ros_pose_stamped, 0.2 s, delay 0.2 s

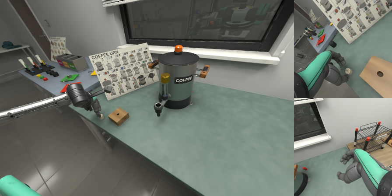R 500 -320 1090, 43 47 -77, 64 -76 -11, 34, tips 15 22 124, 24 71 125, 6 72 125, -10 40 66, -21 39 60. L 478 443 789, 1 3 -100, -68 -73 -3, 35, tips 15 -22 124, 24 -72 125, 6 -72 125, -10 -40 66, -21 -39 59. Base. Head 20 24. Camera 207 31 1182, 71 31 -63, 33 -94 -9
right_pose: {position: {x: 0.5001, y: -0.3200, z: 1.0900}, orientation: {x: -0.890, y: -0.302, z: -0.300, w: 0.164}}
right_gripper: {position: 0.0342}
right_thumb: {thumb_x: 0.0152, thumb_y: 0.0224, thumb_z: 0.1241}
right_index: {index_x: 0.0238, index_y: 0.0715, index_z: 0.1250}
right_middle: {middle_x: 0.0064, middle_y: 0.0718, middle_z: 0.1251}
right_ring: {ring_x: -0.0099, ring_y: 0.0401, ring_z: 0.0659}
right_little: {little_x: -0.0215, little_y: 0.0387, little_z: 0.0597}
left_pose: {position: {x: 0.4782, y: 0.4428, z: 0.7892}, orientation: {x: -0.930, y: 0.367, z: 0.002, w: 0.014}}
left_gripper: {position: 0.0350}
left_thumb: {thumb_x: 0.0152, thumb_y: -0.0219, thumb_z: 0.1240}
left_index: {index_x: 0.0237, index_y: -0.0717, index_z: 0.1251}
left_middle: {middle_x: 0.0060, middle_y: -0.0720, middle_z: 0.1250}
left_ring: {ring_x: -0.0097, ring_y: -0.0405, ring_z: 0.0656}
left_little: {little_x: -0.0212, little_y: -0.0392, little_z: 0.0591}
base: {forward: 0.0000, left: 0.0000, turn_left: 0.000}
head: {pan: 0.348, tilt: 0.426}

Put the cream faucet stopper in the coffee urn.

right_pose: {position: {x: 0.5001, y: -0.3202, z: 1.0900}, orientation: {x: -0.890, y: -0.302, z: -0.300, w: 0.164}}
right_thumb: {thumb_x: 0.0153, thumb_y: 0.0222, thumb_z: 0.1242}
right_index: {index_x: 0.0240, index_y: 0.0714, index_z: 0.1248}
right_middle: {middle_x: 0.0063, middle_y: 0.0721, middle_z: 0.1251}
right_ring: {ring_x: -0.0099, ring_y: 0.0402, ring_z: 0.0655}
right_little: {little_x: -0.0213, little_y: 0.0386, little_z: 0.0597}
left_pose: {position: {x: 0.4776, y: 0.4431, z: 0.7607}, orientation: {x: -0.930, y: 0.367, z: 0.001, w: 0.015}}
left_gripper: {position: 0.0254}
left_thumb: {thumb_x: 0.0152, thumb_y: -0.0264, thumb_z: 0.1240}
left_index: {index_x: 0.0238, index_y: -0.0662, index_z: 0.1251}
left_middle: {middle_x: 0.0060, middle_y: -0.0664, middle_z: 0.1250}
left_ring: {ring_x: -0.0097, ring_y: -0.0405, ring_z: 0.0664}
left_little: {little_x: -0.0212, little_y: -0.0392, little_z: 0.0600}
head: {pan: 0.347, tilt: 0.426}
